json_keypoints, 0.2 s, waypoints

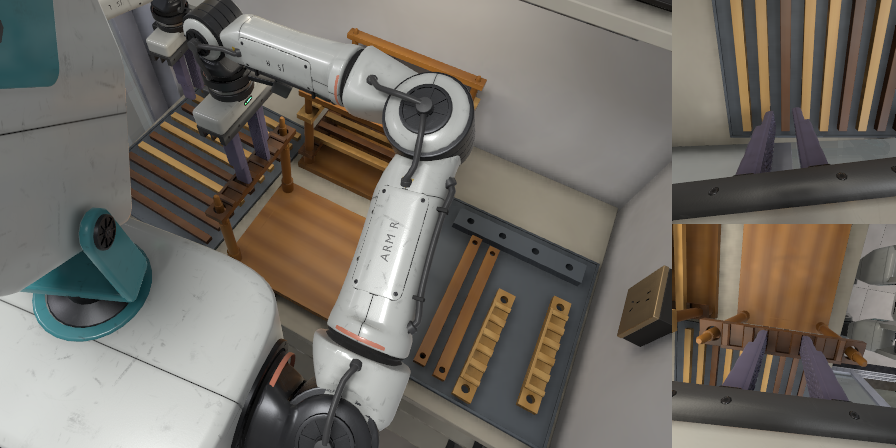R 404 37 213, -1 -8 -100, -99 13 0, 46. L 620 305 97, 0 0 -100, -100 4 0, 25. Base. Camera -10 -249 846, 49 15 -86, 36 -93 4
{"right": {"points": [405.6, 46.3, 332.3, 437.1, 32.9, 212.7, 371.8, 41.5, 212.6]}, "left": {"points": [619.5, 305.2, 216.6, 597.6, 306.0, 96.5, 642.1, 304.3, 96.6]}, "base": [0.0, 0.0, 0.000]}

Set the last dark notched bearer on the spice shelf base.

{"right": {"points": [405.6, 46.0, 311.1, 432.4, 33.3, 191.5, 376.8, 40.7, 191.4]}, "left": {"points": [619.5, 305.2, 216.6, 597.5, 306.0, 96.5, 642.0, 304.3, 96.6]}}
